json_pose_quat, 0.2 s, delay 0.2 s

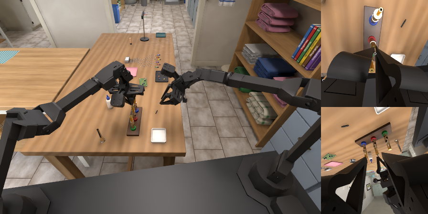R 380 -93 180, 22 66 -72, -93 35 4, 30. L 427 44 131, 8 -11 -99, -30 -95 8, 4. Camera -127 -12 649, 70 -10 -71, -14 -99 0
{"right": {"position": [0.380, -0.093, 0.180], "rotation": [0.296, -0.522, 0.768, 0.226], "gripper": 0.030}, "left": {"position": [0.427, 0.044, 0.131], "rotation": [0.047, 0.987, -0.150, 0.045], "gripper": 0.004}}

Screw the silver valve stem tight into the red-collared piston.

{"right": {"position": [0.380, -0.093, 0.179]}, "left": {"rotation": [0.042, 0.973, -0.220, 0.050], "gripper": 0.018}}
